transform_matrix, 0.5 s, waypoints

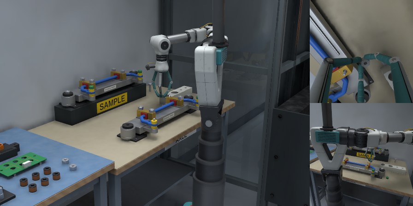R 351 -305 918, 0 0 -100, 18 -98 0, 13, tips 0 -6 196, 15 7 198, -15 7 199. Base. Camera -359 1882 1648, 31 -90 -32, -95 -32 0
matrix: 0.984 0.178 0.004 0.351 0.178 -0.984 -0.001 -0.305 0.003 0.002 -1.000 0.918; gripper: 0.013; thumb: 0.000 -0.006 0.196; index: 0.015 0.007 0.198; middle: -0.015 0.007 0.199
base: 0.000 0.000 0.000

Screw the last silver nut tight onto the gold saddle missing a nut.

matrix: 0.701 0.714 0.001 0.333 0.714 -0.701 -0.006 -0.300 -0.004 0.005 -1.000 0.975; gripper: 0.012; thumb: 0.000 -0.004 0.196; index: -0.015 0.004 0.187; middle: 0.017 0.003 0.187
base: 0.000 0.001 0.000
